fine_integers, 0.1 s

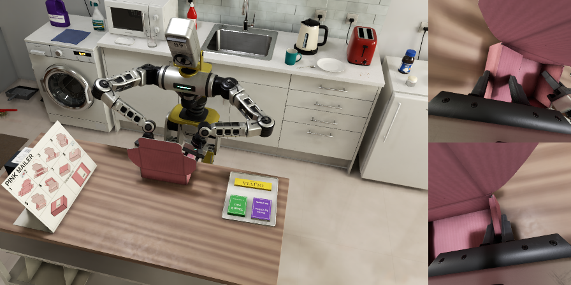R 463 -95 30, 53 3 -85, 6 -100 1, 9. L 422 117 74, 30 -31 -90, 6 -94 35, 42. Base. Camera 1682 557 1373, -73 -18 -65, -26 96 3
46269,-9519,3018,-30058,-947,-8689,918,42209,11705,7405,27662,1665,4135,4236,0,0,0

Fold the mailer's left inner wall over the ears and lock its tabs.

46313,-9453,2448,-29970,-909,-8876,690,42331,11263,6351,29137,1423,4348,4205,0,-6,-1
